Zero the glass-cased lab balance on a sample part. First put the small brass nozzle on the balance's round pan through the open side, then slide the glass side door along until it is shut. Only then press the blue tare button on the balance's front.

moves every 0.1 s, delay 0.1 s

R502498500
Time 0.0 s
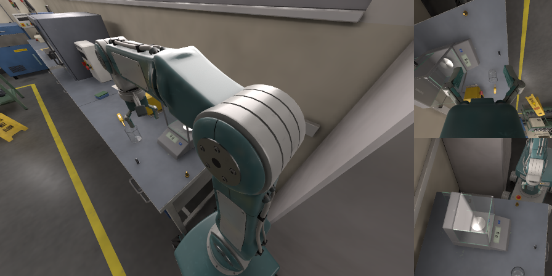C547 R446578343500600499417499444070

R503501499499502501500
R505506499497505501500
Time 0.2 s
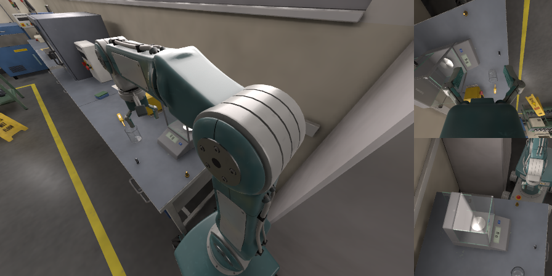C547 R447578343500600499417499444069

R508511499495509502500
R511516500493513503500
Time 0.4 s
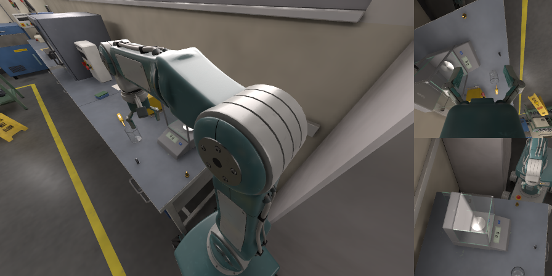C547 R447580342499600496415497448069

R513518499491515504500
R513520499490516504500
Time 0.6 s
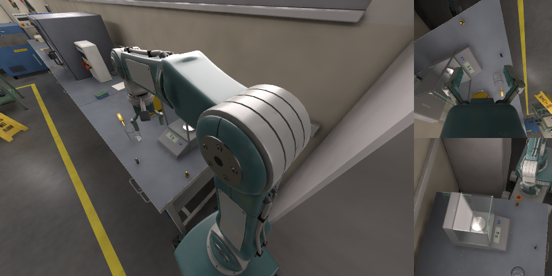C547 R450584342495599491410492458069

R513520499491516504500
R513520499491516504500
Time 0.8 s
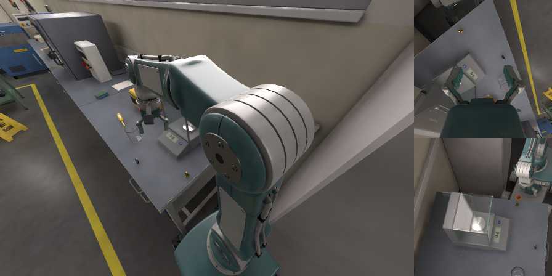C547 R453590342490598483405485473069

R513519499491516504500
R513520499491516504500
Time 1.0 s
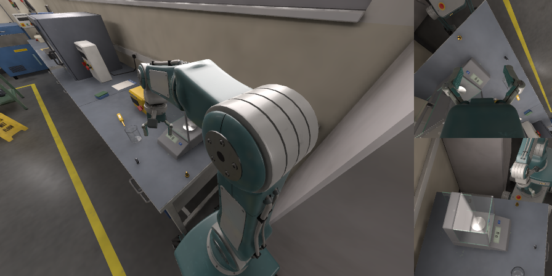C547 R456595342484596477403481487069

R513520499491515504500
R513519499491515504500
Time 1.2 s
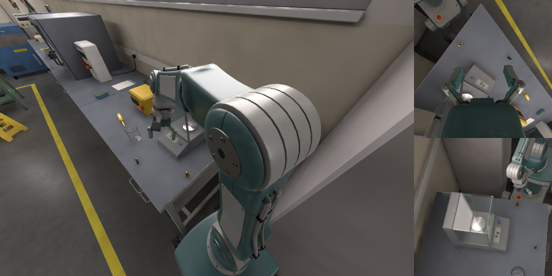C546 R458595343480595474402478497069

R513519499491516504500
R513519499491516503500
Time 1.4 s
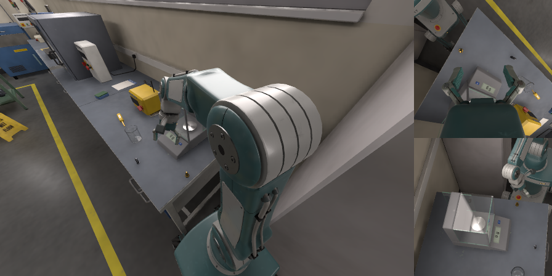C546 R460600343474592470404476510069

R513520499491516503500
R512520499491515504500
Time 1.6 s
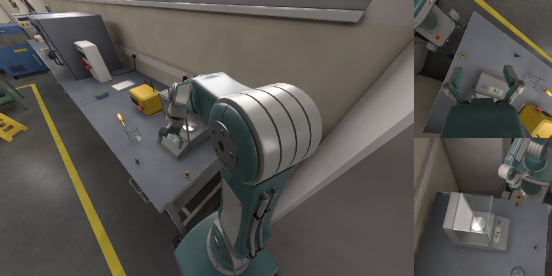C546 R461606338467588467407475526069

R512520500491516504500
R512520500491516504500
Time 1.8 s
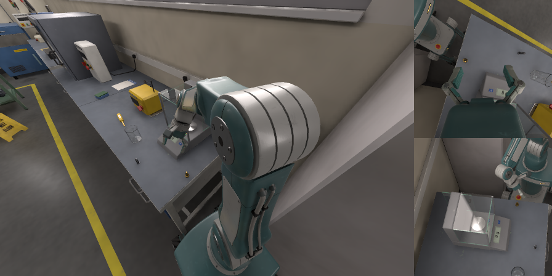C546 R463611338460585465412474539069

R513519499491516504500
R513519499491515504500
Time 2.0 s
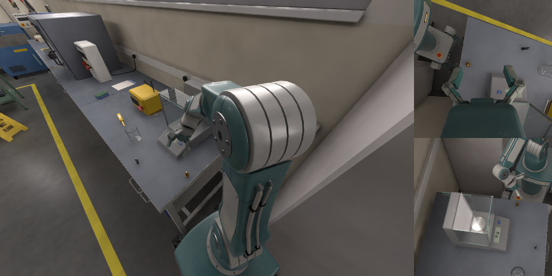C546 R466616338453581464418475551069

R512519499491515503500
R512520499491516503500
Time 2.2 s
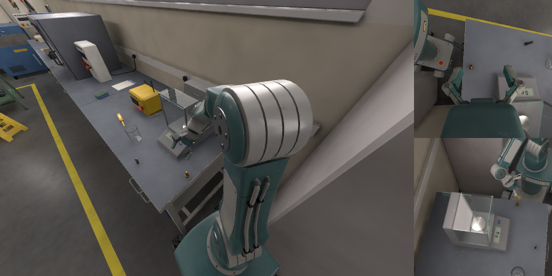C546 R468619338448578464423476559069

R512520500491516504500
R512519500491516504500
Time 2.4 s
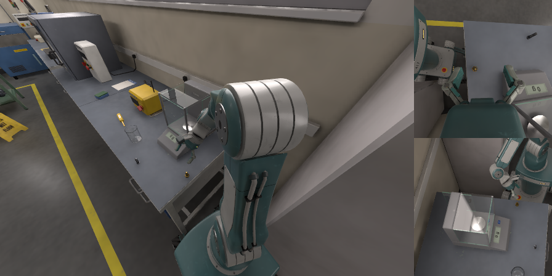C546 R470624338442574466432479570069

R512519499491516504500
R512520499491516503500
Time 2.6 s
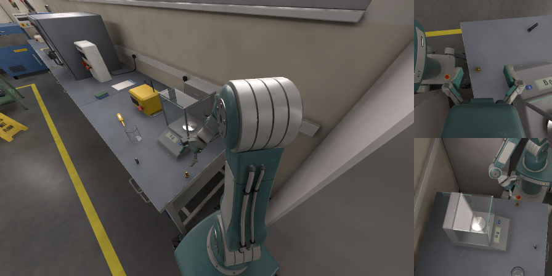C546 R473628338436570468442482579069

R512520500491516503500
R513519500491516504500
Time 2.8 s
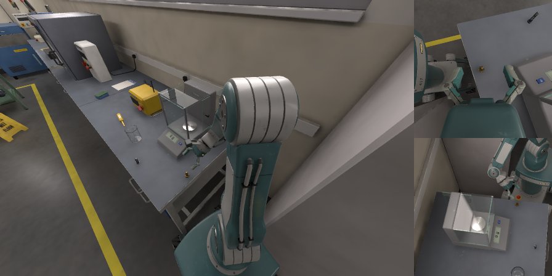C546 R476634338429565473455488589069

R512518500492515504500
R511517500492514503500
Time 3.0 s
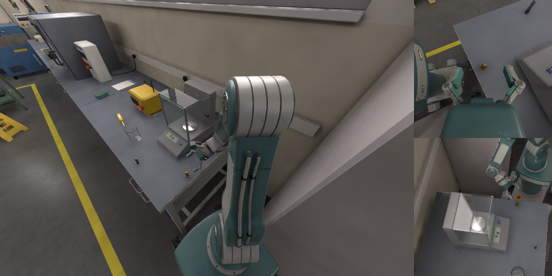C546 R478638338425562476464492593069

R509513500494511502500
R506508499496507501500
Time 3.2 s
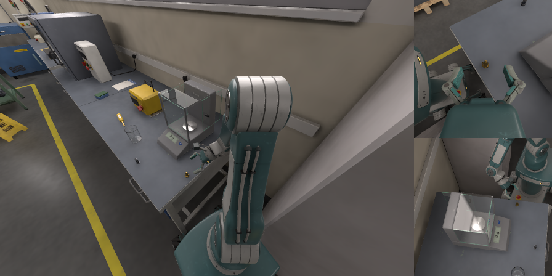C546 R481642338421559481475498597069

R503504499498504501500
R502503500499503501500
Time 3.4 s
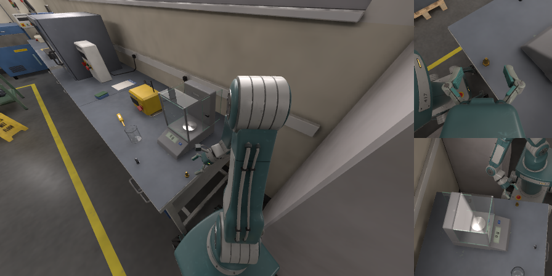C546 R481643338421558482477499597069

hold
hold
